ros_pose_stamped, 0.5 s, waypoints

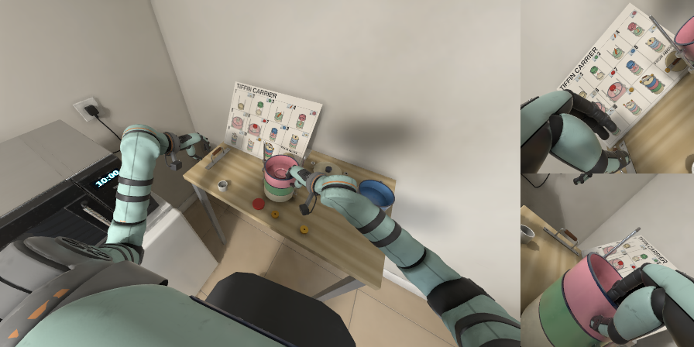R 464 62 125, 27 27 -92, 60 70 38, 2, tips 13 30 103, 17 45 105, 3 45 106. L 433 368 190, 30 -6 -95, -93 20 -31, 25, tips 13 -20 104, 17 -58 105, 3 -58 105. Base. Head 20 47. Camera 83 29 593, 61 23 -75, 34 -94 -1
right_pose: {position: {x: 0.4637, y: 0.0619, z: 0.1254}, orientation: {x: 0.344, y: 0.919, z: 0.177, w: 0.081}}
right_gripper: {position: 0.0025}
right_thumb: {thumb_x: 0.0128, thumb_y: 0.0303, thumb_z: 0.1034}
right_index: {index_x: 0.0174, index_y: 0.0453, index_z: 0.1049}
right_middle: {middle_x: 0.0029, middle_y: 0.0455, middle_z: 0.1056}
left_pose: {position: {x: 0.4332, y: 0.3680, z: 0.1901}, orientation: {x: -0.621, y: 0.768, z: -0.121, w: 0.098}}
left_gripper: {position: 0.0252}
left_thumb: {thumb_x: 0.0126, thumb_y: -0.0202, thumb_z: 0.1043}
left_index: {index_x: 0.0172, index_y: -0.0581, index_z: 0.1055}
left_middle: {middle_x: 0.0030, middle_y: -0.0579, middle_z: 0.1053}
base: {forward: 0.0000, left: 0.0000, turn_left: 0.000}
head: {pan: 0.349, tilt: 0.824}

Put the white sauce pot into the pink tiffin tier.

right_pose: {position: {x: 0.4633, y: 0.0619, z: 0.1250}, orientation: {x: 0.344, y: 0.919, z: 0.177, w: 0.082}}
right_gripper: {position: 0.0257}
right_thumb: {thumb_x: 0.0128, thumb_y: 0.0208, thumb_z: 0.1036}
right_index: {index_x: 0.0174, index_y: 0.0583, index_z: 0.1049}
right_middle: {middle_x: 0.0039, middle_y: 0.0585, middle_z: 0.1057}
left_pose: {position: {x: 0.4332, y: 0.3682, z: 0.1902}, orientation: {x: -0.621, y: 0.769, z: -0.121, w: 0.099}}
left_gripper: {position: 0.0258}
left_thumb: {thumb_x: 0.0125, thumb_y: -0.0203, thumb_z: 0.1043}
left_index: {index_x: 0.0171, index_y: -0.0582, index_z: 0.1055}
left_middle: {middle_x: 0.0029, middle_y: -0.0576, middle_z: 0.1053}
base: {forward: 0.0001, left: 0.0001, turn_left: 0.000}
head: {pan: 0.347, tilt: 0.823}
